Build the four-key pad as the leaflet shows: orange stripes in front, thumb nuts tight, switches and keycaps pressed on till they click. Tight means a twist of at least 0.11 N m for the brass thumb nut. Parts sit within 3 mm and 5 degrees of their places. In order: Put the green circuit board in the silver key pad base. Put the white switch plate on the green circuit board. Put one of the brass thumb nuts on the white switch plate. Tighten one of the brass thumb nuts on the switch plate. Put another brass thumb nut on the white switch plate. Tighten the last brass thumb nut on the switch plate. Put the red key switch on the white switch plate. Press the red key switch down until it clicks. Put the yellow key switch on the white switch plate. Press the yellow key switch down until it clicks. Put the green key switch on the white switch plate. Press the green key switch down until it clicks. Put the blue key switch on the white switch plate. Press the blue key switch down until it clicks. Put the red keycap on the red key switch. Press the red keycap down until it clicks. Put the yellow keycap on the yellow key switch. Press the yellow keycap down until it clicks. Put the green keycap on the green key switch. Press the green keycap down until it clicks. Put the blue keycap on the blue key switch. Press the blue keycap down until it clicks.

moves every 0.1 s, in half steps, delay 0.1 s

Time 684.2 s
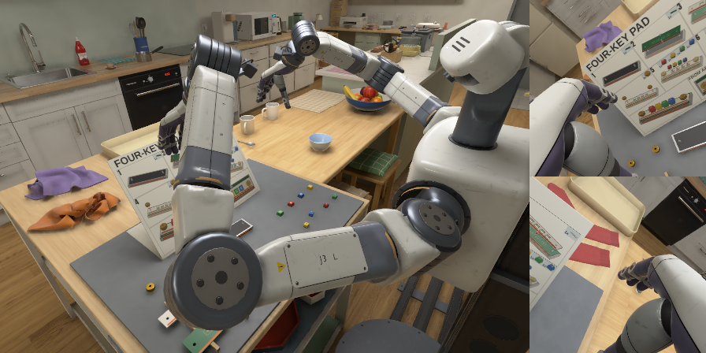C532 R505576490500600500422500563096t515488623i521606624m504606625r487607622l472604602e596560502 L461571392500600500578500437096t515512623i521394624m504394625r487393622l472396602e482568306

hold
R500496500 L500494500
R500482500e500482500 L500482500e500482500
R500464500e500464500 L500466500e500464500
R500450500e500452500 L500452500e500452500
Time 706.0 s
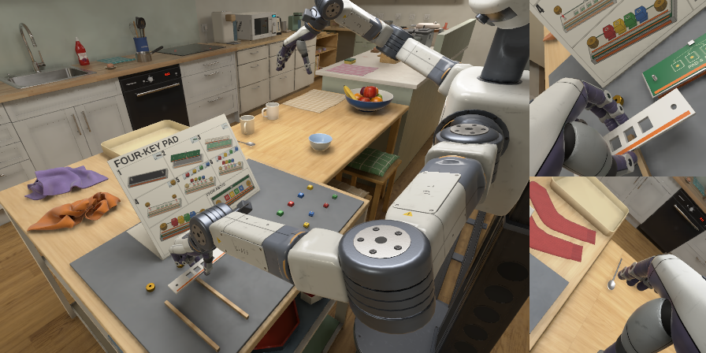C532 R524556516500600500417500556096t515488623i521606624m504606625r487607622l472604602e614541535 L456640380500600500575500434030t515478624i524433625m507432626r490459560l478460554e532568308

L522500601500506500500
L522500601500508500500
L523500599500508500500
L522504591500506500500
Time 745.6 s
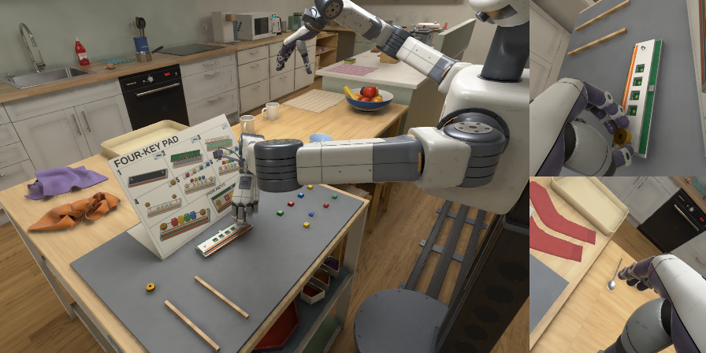C532 R524556516500600500417500556096t515488623i521606624m504606625r487607622l472604602e614540535 L479645427500600500517500599016t515468623i523437625m506436625r490460564l479461558e505571377

L500500498500594500500t500494499i500504499m500503500r500500501l500500501e496472451
L502500498500612500500t502477491i498512496m499511496r500500499l500500499
L502500498500616500500t504464482i497517493m499515492e503470422
L502500498500616500500t503469485i497514494m499513493r500500497
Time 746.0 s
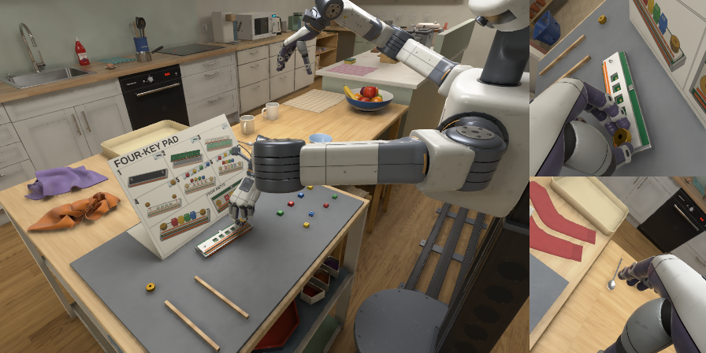C532 R524557516500600500418500557096t515488623i521606624m504606625r487607622l472604602e614542535 L479645426500600500568500573012t516466623i524439625m506439624r490459565l479461558e504567369

L500500496500616500500t502472487i497515494m500513494r500500497l501499498
L500500496500616500500t501476489i498513495m501512495l501499498e522486400
L498500496500616500500t499478491i499513496m501510496r499500497l501499498
L498500496502618500500t498481493i499511497m500509497r499500497l500500498e530482411
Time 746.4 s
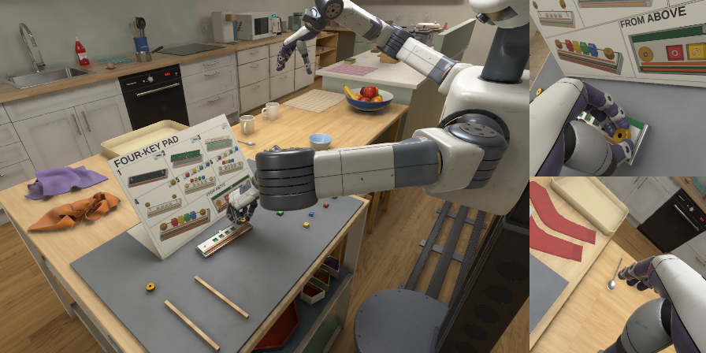C532 R524556516500600500417500556096t515488623i521606624m504606625r487607622l472604602e614541535 L479645426500600499600500500010t518465623i523439625m506439624r491459561l479460555e507563350

L498500498502606500500t498485495i498509498m500507498l500500498
L498500498502586498500t498489497i498506498m500506498r500499497l500500498e516474466
L498502498500570498500t498493498i498505498m500505498l500499498
L498502498500562498500t498495499i499503499m500504499
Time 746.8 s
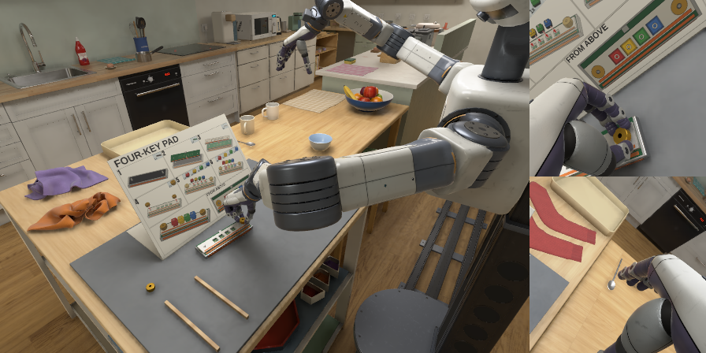C532 R524556516500600500417500556096t515488623i521606624m504606625r487607622l472604602e614540535 L480645426500600499574500432012t516465623i524439625m506438625r490459558l479460553e511558337

L498500498502544500500t499497499i499502499m500503499r500498499l500499499e501472508
L496500498502520500500r500499500
Lt500495498
Lt500493498i499504499m500504498
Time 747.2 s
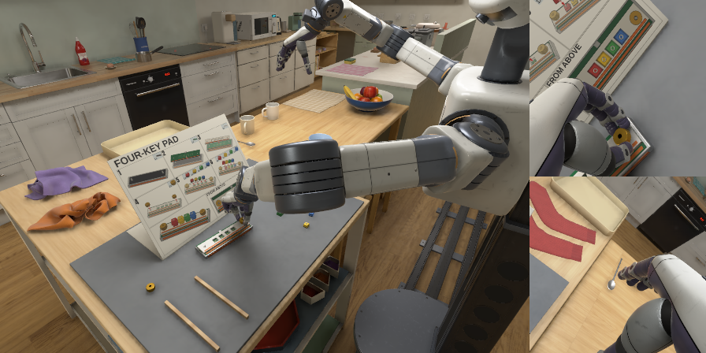C532 R524557516500600500418500557096t515488623i521606624m504606625r487607622l472604602e614541535 L479645426499600500549500413013t515467624i524438625m506438625r490458556l478459551e512553338

Lt500489496i499506498m500506497
Lt500491497i499505498m500505498
L498500500500496500500t500498500i500501500m500501500
L500500500500488500500t500502500i500498500m500498500e501518492
L500502500500468500500t500503500i500497500m500497500
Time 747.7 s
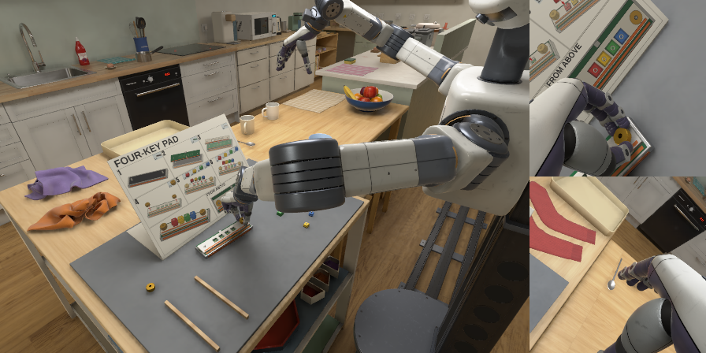C532 R524556516500600500417500556096t515488623i521606624m504606625r487607622l472604602e614541535 L479645426500600500550500413013t516466623i524438625m506438625r490458556l478458551e512553338

L500502500500448500500m500497500
L500500500500434500500
L500498502500418500500e487520527
L502500504500398500500
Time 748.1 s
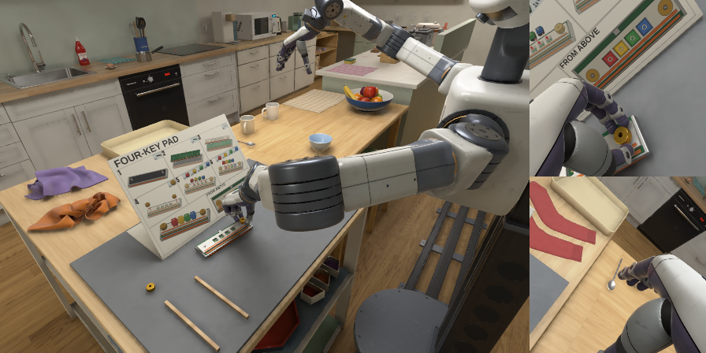C532 R524556516500600500417500556096t515488623i521606624m504606625r487607622l472604602e614540535 L479645425500600499574499433019t515469623i524435625m506435625r490458556l478458551e512559336

L502500504500386502500e470510581
L502500504500382500500t500501500r500501502l500501501
L500500504500382500500t500502500r500502506l501502505e474512604
Re500500500 L500502504498384500500i500499500
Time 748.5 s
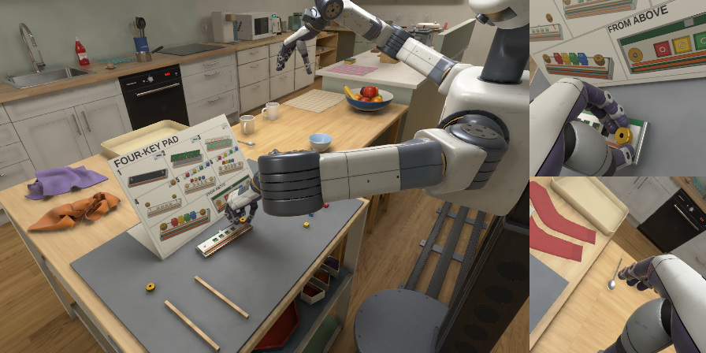C532 R524556516500600500417500556096t515488623i521606624m504606625r487607622l472604602e614541535 L479645426500600501600500503020t515469623i524435625m506435625r490458557l478459551e507562350

L502500504498382500500e486518601
L502502502498384498500r500500502l500500502
L500496504498382498500t500501501r500500502l500500502
L500502502498384498500t500499501i500502500m500503500r500500504l500500503e502534569
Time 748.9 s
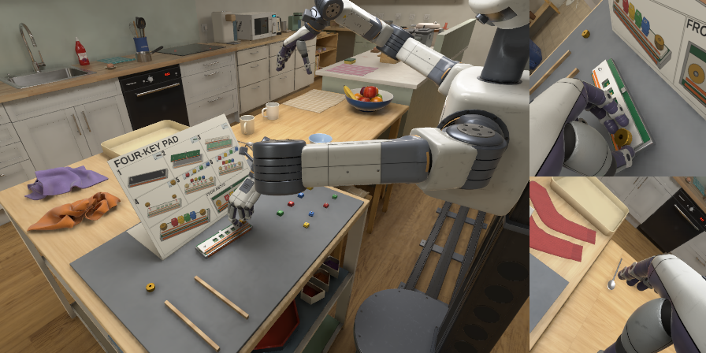C532 R524556516500600500417500556096t515488623i521606624m504606625r487607622l472604602e614540535 L479645426499600501566500575022t515471623i524434625m506434625r490460563l479461556e504566369

L500502502498422498500t500497500i500503500m500504500r500500503
L500500502500474500500t500496500i500503500
L502498500500532500500t500498499i500499500m500501499
L502500498500578500500t501487496i499505498m500506497r500500498l500500499e498474464
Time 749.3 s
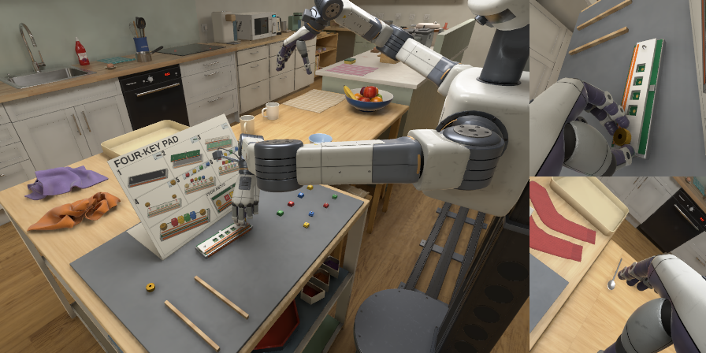C532 R524557516500600500417500557096t515488623i521606624m504606625r487607622l472604602e614541535 L479645426500600500517500598017t515469624i524437625m506437625r490460566l479461559e505571377

Re502498502 L502500498500604500500t502475490i498511496m500512494r500500497l500500497
L502500498500616500500t504465483i498517494m499517492l501500497e498468427
L500500498500616500500t504463480i497518493m499518491r500500497
L500498498500616500500i497518493r500500497l501499498e511472409
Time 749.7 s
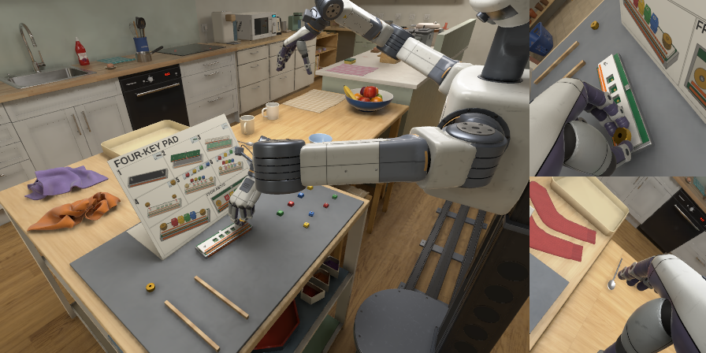C532 R524557516500600500417500556096t515488623i521606624m504606625r487607622l472604602e614541535 L479645426500600500573500568011t516465623i523438624m506439624r490460563l479461557e504566367

L498498496502616500500t502466483i497516494m501516492l500500498
L498498496502618500500t500471486i498515495m502514494r500500497l500500498e524480396
L498498496500616500500t498475489i498512496m501511495l500500498
L498500498500614500500t496480492i498510497m500509496r500499497l500499498
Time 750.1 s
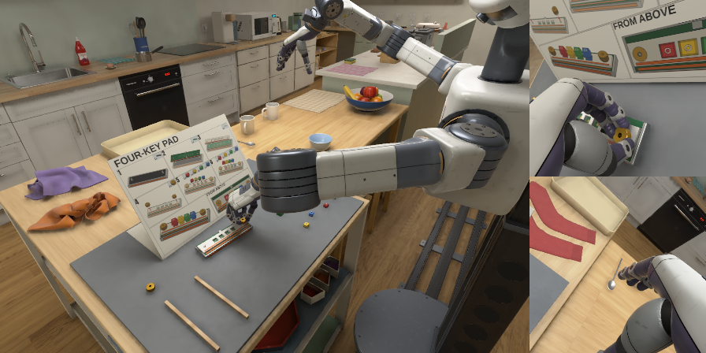C532 R524556516500600500417500556096t515488623i521606624m504606625r487607622l472604602e614540535 L480645426500600500600500491009t519464623i524439624m505440624r490460561l479460555e507562348

L498500498502600500500t495486495i499507498m500507497l500499498e525482442
L498500498502580498500t495492497i499504498m501504498r500499498l500499498
L498500498502566498500t496494498i499503499m501503499r499499498e507466495
L498500500502556498500t498496499i499502499m501503499
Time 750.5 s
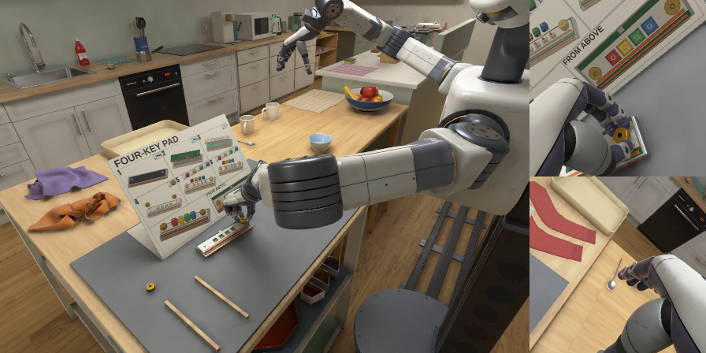C532 R524557516500600500418500557096t515488623i521606624m504606625r487607622l472604602e614541535 L480645426500600499570499429011t516465623i524438625m505438625r491459558l479459552e512558337

L496500500502532500500t500498499i500501500m500502499r500500501
L498500500500504500500t502500500i500499500m499500500l500500501
L500502500498472500500t502502500i500497500m499497500
L500502500500448500500t501502500i500497500
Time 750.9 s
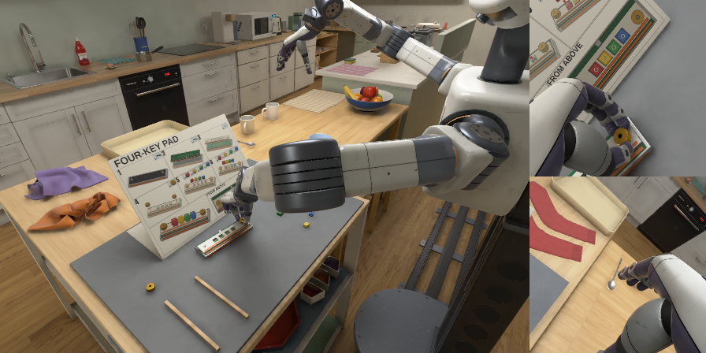C532 R524556516500600500417500556096t515488623i521606624m504606625r487607622l472604602e614541535 L479645426500600500552500414014t515467623i524438625m505438625r490459557l478459552e512553338

L500500500500436500500
L500498502500420502500t500502500i501500500
L500498504500400502500i500501500r500501501l500501501
L500500504500388502500t500502500m501500500r500500502l501501502e471512577
